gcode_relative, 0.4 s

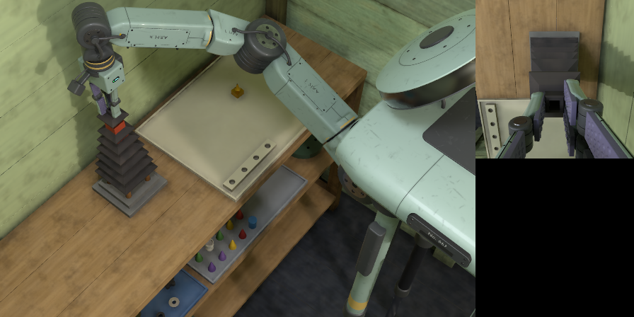R 732 306 1072, 0 0 -100, 100 9 0, 17. Base. Camera -179 793 2247, 42 -41 -81, -70 -71 -1

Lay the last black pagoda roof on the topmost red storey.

G91 G1 X0.3 Y0.2 Z-6.1 A-0.3 B0.0 C0.0 S8.9
